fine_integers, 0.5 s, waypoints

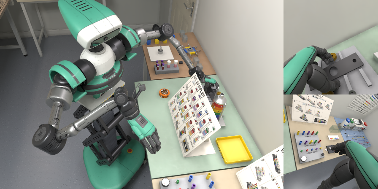R 474 -214 408, 0 0 -100, 100 0 0, 96, tips 15 -12 123, 21 106 124, 4 106 125, -13 107 122, -28 104 102. L 481 591 27, 29 -4 -96, -67 -72 -18, 53, tips 15 -13 124, 24 -81 125, 6 -81 125, -10 -40 66, -21 -40 59. Base. Camera 751 -634 1188, -40 56 -72, 80 60 2
47387,-21421,40790,-22209,-22193,20,9600,1494,-1204,12306,2111,10565,12424,395,10633,12532,-1254,10668,12163,-2813,10436,10223,48097,59067,2691,-28134,11360,-4380,5320,1537,-1272,12439,2356,-8092,12542,615,-8092,12507,-1027,-4026,6593,-2130,-3951,5897,0,0,0

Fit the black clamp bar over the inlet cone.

47469,-21415,40825,-22212,-22223,1,9600,1492,-1200,12307,2112,10562,12425,393,10631,12533,-1256,10666,12164,-2814,10434,10224,48063,59166,2557,-28089,11235,-4238,3831,1499,-1922,12446,2356,-7166,12545,611,-7156,12505,-1035,-4110,6567,-2093,-3956,5911,26,-8,-1
